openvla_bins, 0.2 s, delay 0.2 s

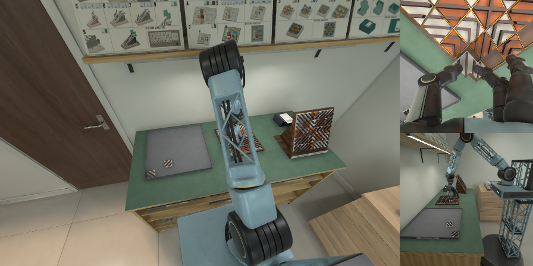R 211 58 1083, -1 68 73, 86 37 -34, 22, tips 0 -20 175, 30 95 177, 0 24 178, -30 95 176. Base. Head -14 47. Camera 919, 0 -68 -73

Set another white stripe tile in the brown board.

128 130 130 128 128 128 12 128 128 128 128 128 128 128 128 128 128 128 128 128 128 128 128 128
